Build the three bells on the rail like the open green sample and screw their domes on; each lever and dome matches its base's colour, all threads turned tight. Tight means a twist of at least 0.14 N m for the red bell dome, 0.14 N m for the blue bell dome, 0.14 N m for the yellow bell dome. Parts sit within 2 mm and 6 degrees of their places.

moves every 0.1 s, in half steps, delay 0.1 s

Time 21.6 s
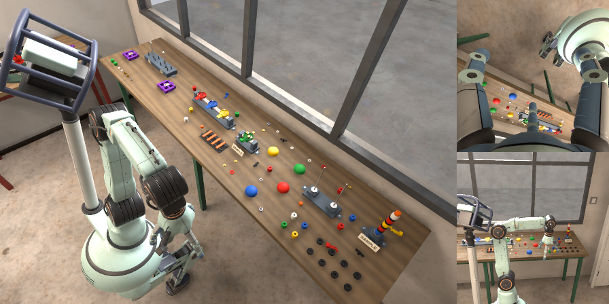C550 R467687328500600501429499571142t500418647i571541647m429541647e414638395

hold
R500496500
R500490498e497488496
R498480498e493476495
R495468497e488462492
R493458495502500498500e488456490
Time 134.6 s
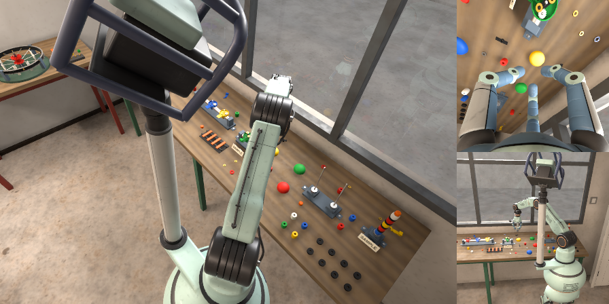C550 R554716460500600501575500566032t500476647i521512647m480512647e531619383

R590462419500508498500
R590462419498508498500
R590462419498508500500
R592462419498508500500
R590464419498506498500
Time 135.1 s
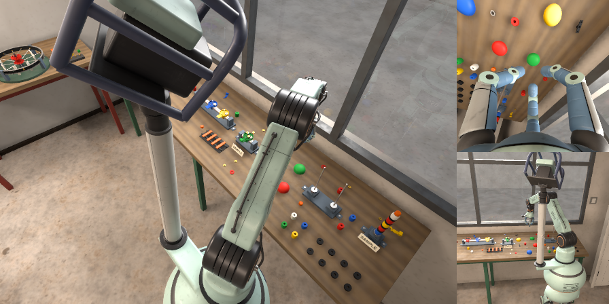C550 R579705438500600501579500561032t500476647i521512647m480512647e540607368

R590466419500506498500
R592470419500508500500
R592480417498508500500
R594488417498506498500
R596492416500506498500
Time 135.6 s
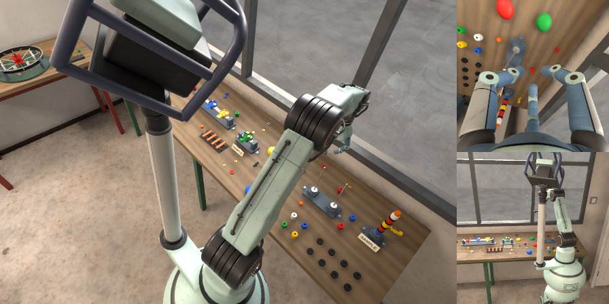C550 R604697416499600501583500556032t500476647i521512647m480512647e549602356

R594494417500508500500
R596496414498508500500
R596496414498508498500
R594496417500508498500
R596496416500506498500
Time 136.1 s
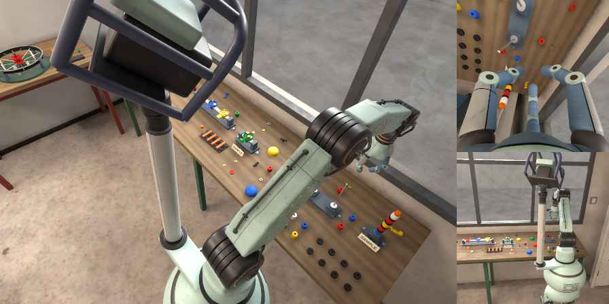C550 R630695393499600500587501550032t500476647i521512647m480512647e560605347

R596498416498506498500
R596498414498508498500
R590500418500508500500
R585508423500506500500
R577528432500506498500
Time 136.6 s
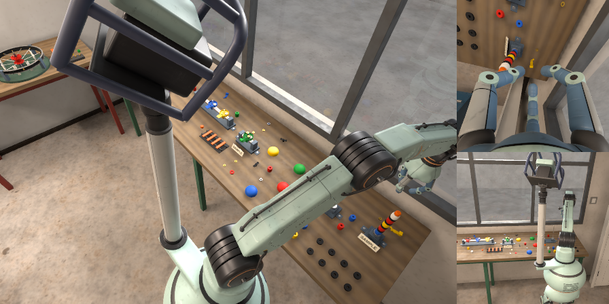C550 R658694368499600500590501543032t500476647i521512647m480512647e579620337

R565548445500506498500
R547572458500506498500
R532592474500506498500
R514608489
R506620497500504500500
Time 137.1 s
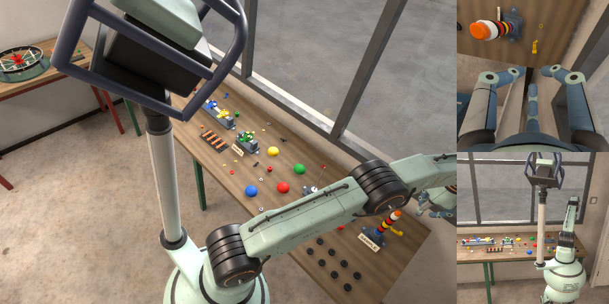C550 R671712356500600500592500538032t500476647i521512647m480512647e588636334

R500616502500504500500
R500602502
R500574500500502498500
R500548500
R500522500
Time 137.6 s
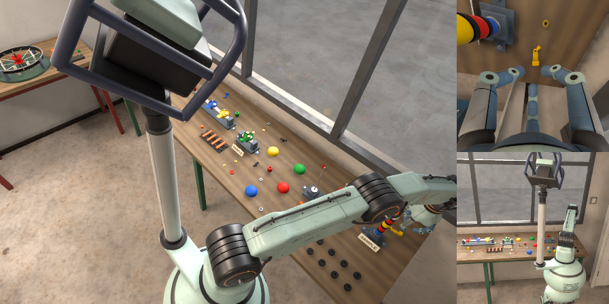C550 R671738356499600500593500536032t500476647i521512647m480512647e592646335

hold
hold
hold
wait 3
R505516503500498500500
R509536504500496500500
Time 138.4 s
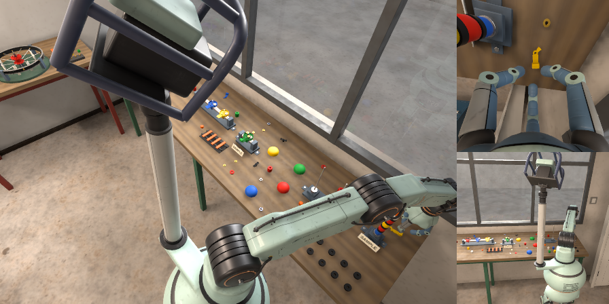C550 R671740356500600500593500536032t500476647i521512647m480512647e592648335

R509554504500494500500
R507556503
R502544502
R500528502
R500512500
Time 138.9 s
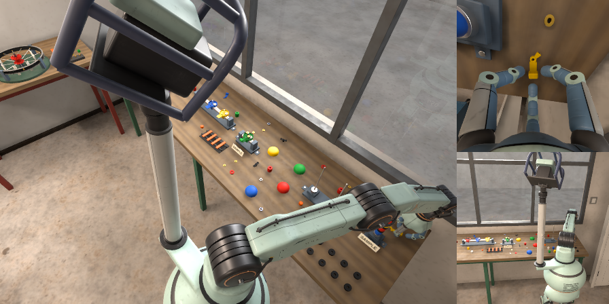C550 R673753356500600500592500539032t500476647i521512647m480512647e594660336

hold
R500500500
hold
Rt500505500i495497500m505497500
hold
Rt500505500
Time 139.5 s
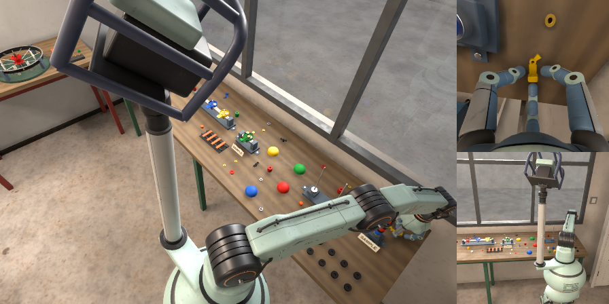C550 R673754357500600500592500539025t500479647i518510647m482510647e594660336

Rt500505500i495497500m505497500
Rt500505500i495497500m505497500
Rt500505500i495497500m505497500
Rt500501499i498499499m501499499
R500502500t500504498i494497497m505497497
Rt500507496i490495494m510494494
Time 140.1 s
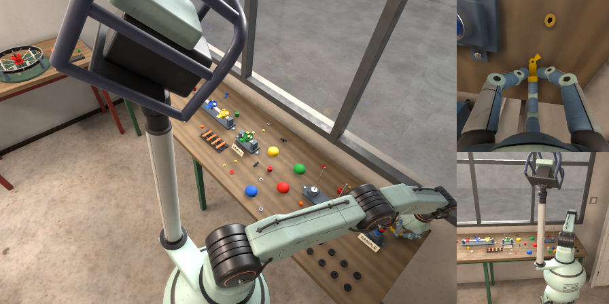C550 R673754357500600500592500539016t500484647i514508648m486508648e594660336

Rt500509496i488493493m512493493
R500498500i489494494
R500490500
R500478500
R500456500
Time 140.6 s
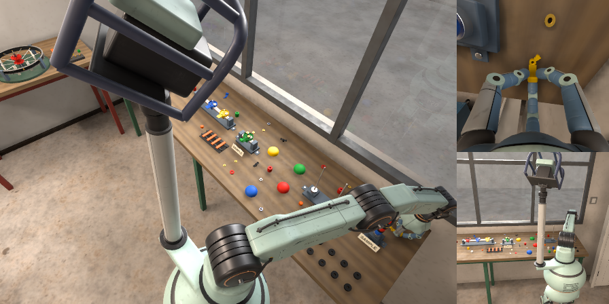C550 R673753357500600500592500539014t500485646i513507646m487507646e594660336

R500432500
R500402500
R500382498
R500372498
R500372500
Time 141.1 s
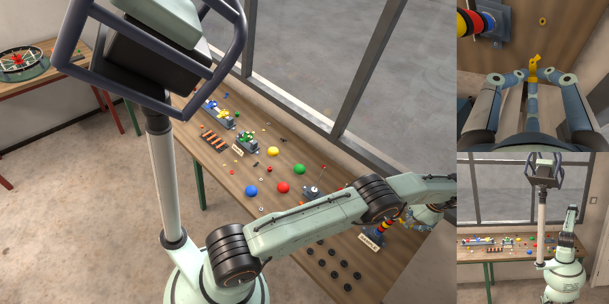C550 R673732357500600500592499539014t500485646i513507646m487507646e591646335

R500374500
R498384498
R490404492
R481430483
R475458478
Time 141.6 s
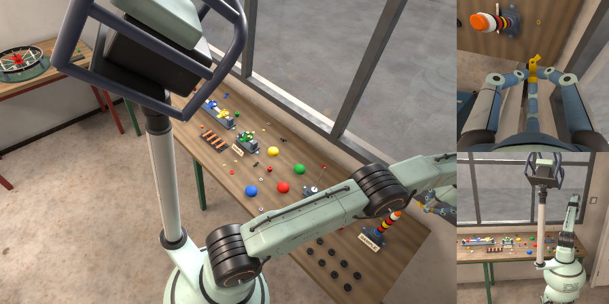C550 R672700356500600500592499539014t500485646i513507646m487507646e588634334

R473478479
R483492487
hold
hold
R500500500
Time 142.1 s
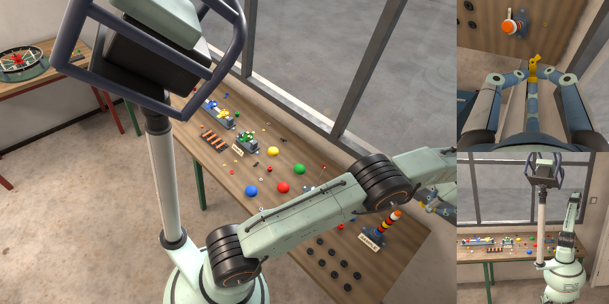C550 R667694352500600500592500539014t500485646i513507646m487507646e583623331

hold
hold
B500503500
B501508500
B502513500
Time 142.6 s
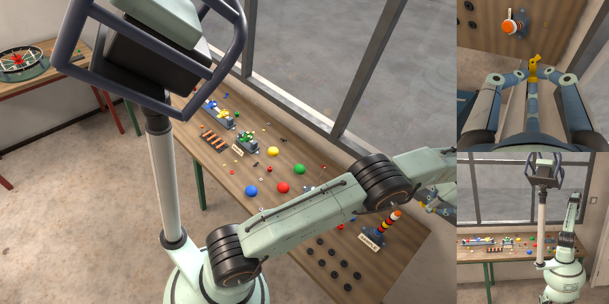C550 R667694352500600500592500539014t500485646i513507646m487507646e583623332

B502519500
B503524500
B504528500
B504531500
B504533500
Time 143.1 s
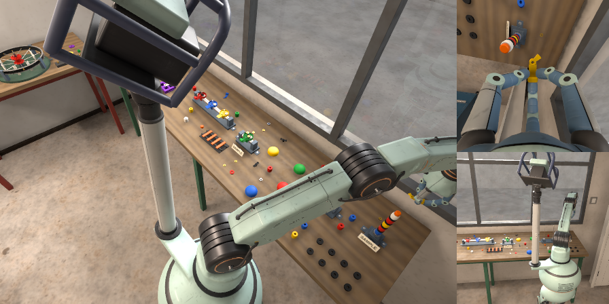C550 R660694363500600500592500539014t500485646i513507646m487507646e575623344

B504535500
B504536500
B504537500
B505535500
Ri489496495 B505533500
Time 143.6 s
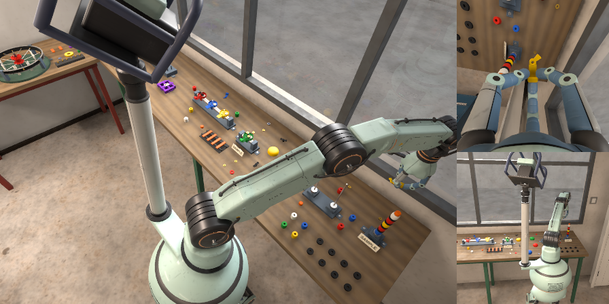C550 R650694377500600500592500539014t500485646i513507646m487507646e566623357

B504531500
B503528500
B502523500
B502518500
B502513500
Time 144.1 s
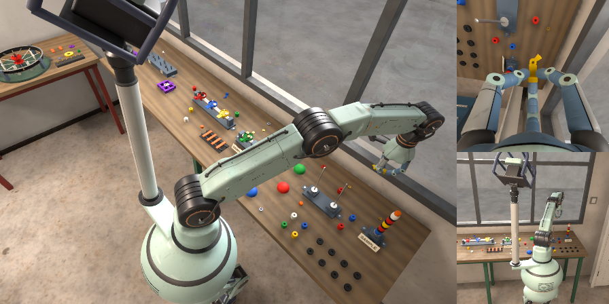C550 R641694391500600500592500539014t500485646i513508646m487507646e557623370

B501508500
hold
hold
hold
hold
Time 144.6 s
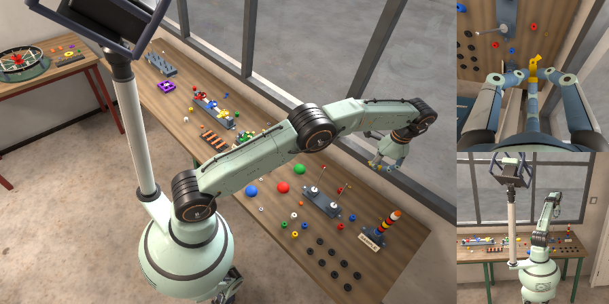C550 R639694394500600500592500539014t500485646i513508646m487507646e555623373

hold
hold
R500500500
hold
hold
R488502510
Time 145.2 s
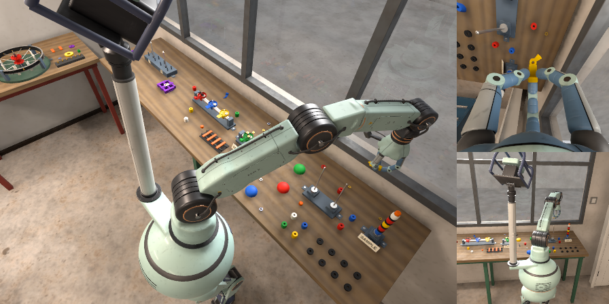C550 R639694394500600500592500539014t500485646i513508646m487507646e555623373

R472504522500502500500
R449506540500506500500
R429510556500510500500
R412514570500518500500
R405516575500526500500i490494495m512495494
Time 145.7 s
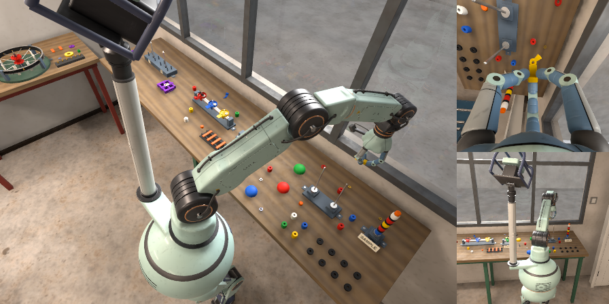C550 R624697406500600500595500531014t500485646i513508646m487507646e544611378

R403514578500534502500
R401514578502538502500
R401516578502538502500
R401516578500540502500
R403516578500540502500
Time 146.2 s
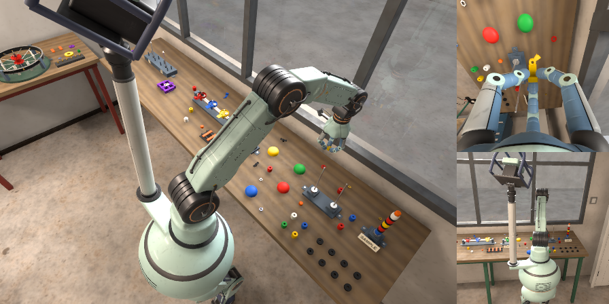C550 R597701427500600500600500497014t500485646i513507646m487508646e530601386

R403516578502540502500
R401518578502540502500
R401520578500540502500i489496494m511493494
R403520578500540502500
R403520578502540502500
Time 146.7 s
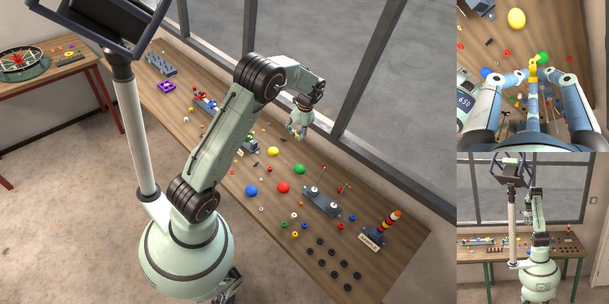C550 R573706446500600500593500464014t500485646i513507646m487508646e521598392

R403520578502540502500
R399520578500540502500
R401520578500540502500
R401522578502540502500
R403524578502540502500
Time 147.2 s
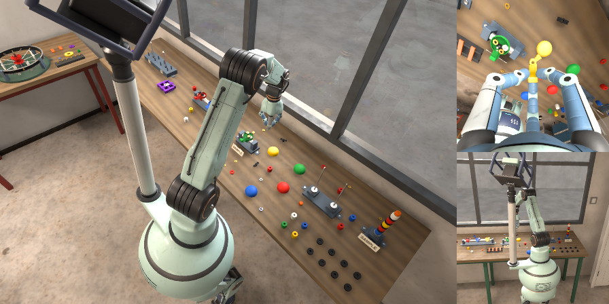C550 R546711468500600500574500433014t500485646i513507646m487508646e511600403

R403524578500540502500
R403524578500540502500
R401526578502540500500
R401526578502540500500
R401524578500540502500
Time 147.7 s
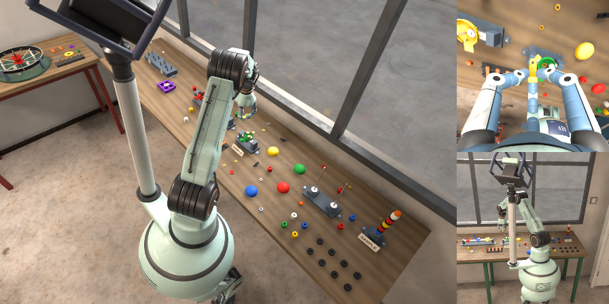C550 R517719491501600500541499409014t500485646i513507646m487508646e498610419

R401526578500536502500
R405526575502530502500
R410528570502522502500
R423528557502514502500
R450530538
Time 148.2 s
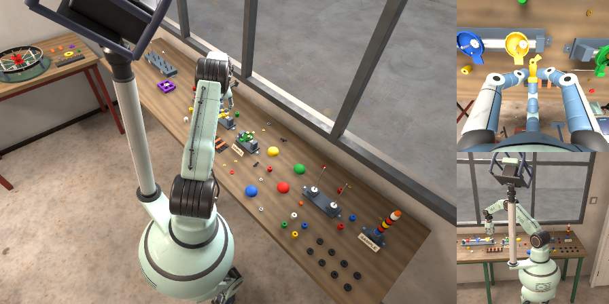C550 R492726510500600500517500402014t500485646i513507646m487508646e487625432

R476528521500502500500
R493516507
R498506502
R500500500502500502500
hold
